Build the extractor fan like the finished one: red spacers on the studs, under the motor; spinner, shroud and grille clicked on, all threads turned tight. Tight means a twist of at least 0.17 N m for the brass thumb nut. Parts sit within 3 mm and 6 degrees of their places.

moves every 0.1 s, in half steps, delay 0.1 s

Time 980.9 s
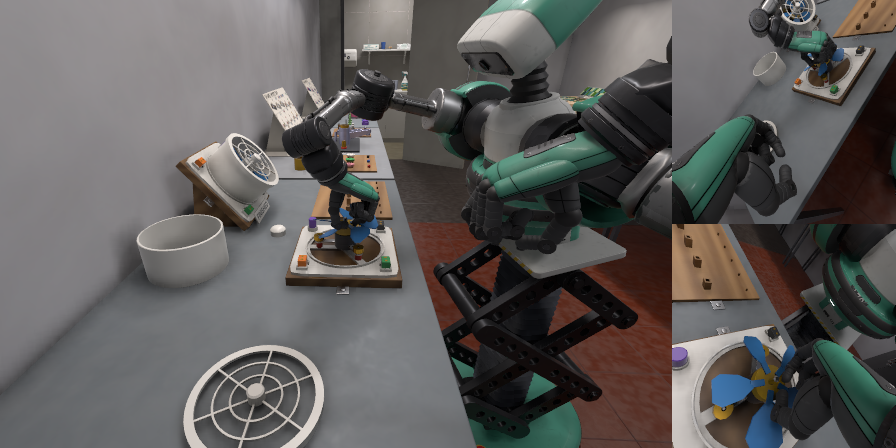C526 R503577406497600499586503551005t518532606i519558608m506544564r490542557l478541552e517517465 L543546330500600500587500451004t517467606i518440608m507457574r490460566l479461560e629546306

R500502500
hold
hold
hold
R499498502t501499501e502494501
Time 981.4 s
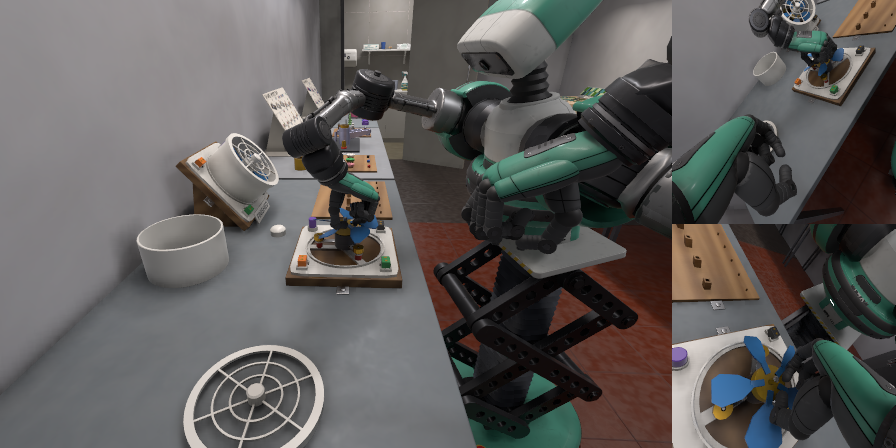C526 R503577406497600499586503551006t518530606i519558608m506544564r490542557l478541552e517517465 L543546330500600500587500451004t517467606i518440608m507457574r490460566l479461560e629546306

R499494502e503490499
R500494500
Rt499502500i499502500m500499503r500499502l500500502
Rt499503500m500500506
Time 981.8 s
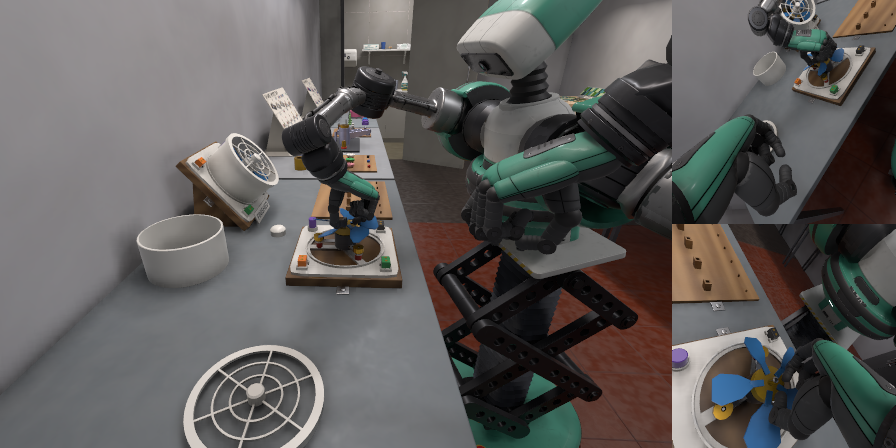C526 R503576406497600499586503551007t518530607i519559608m506544565r490542557l478541552e517516465 L543546330500600500587500451004t517467606i518440608m507457574r490460566l479461560e629546306

Rt499503500m500499507r500498506l501498505
R500496500m500500506
R500478500m500499503r500500504l500500503
R500456500m500500502r500500502l500500502
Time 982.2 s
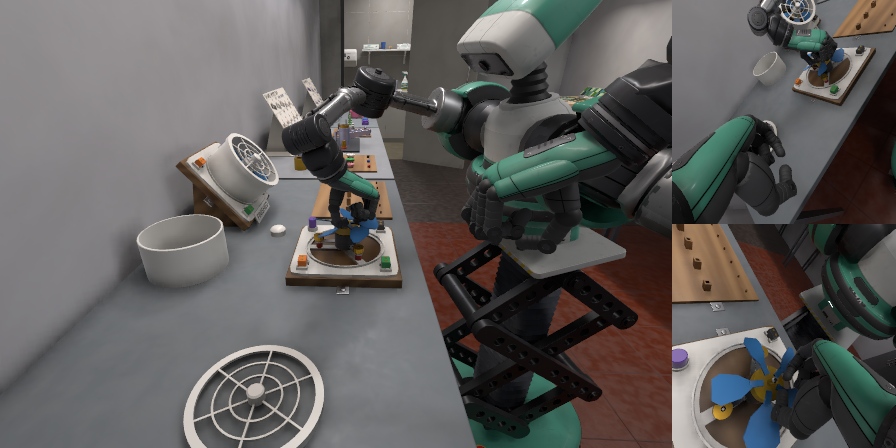C526 R503575406497600499586503551004t517533607i518561608m506543572r490540563l479539557e517516465 L543546330500600500587500451004t517467606i518440608m507457574r490460566l479461560e629546306

R500446500r500500502l500500502
R500450500m500501501e509474499
R502470501r500500501e506482500
R500488500
